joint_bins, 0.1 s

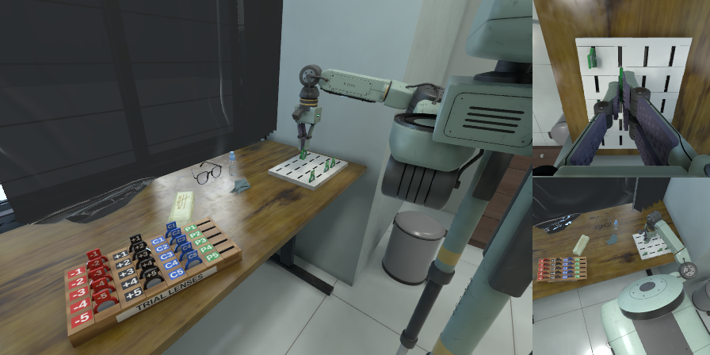R joints 92 102 -79 102 -76 98 -71, 605 -310 145, 0 -1 -100, 99 -11 0, 3. Torso joints 579. Base. Camera 238 523 451, 49 -75 -44, -83 -55 2

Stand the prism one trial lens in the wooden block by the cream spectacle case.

124 131 129 134 133 126 140 0 127 128 128 128
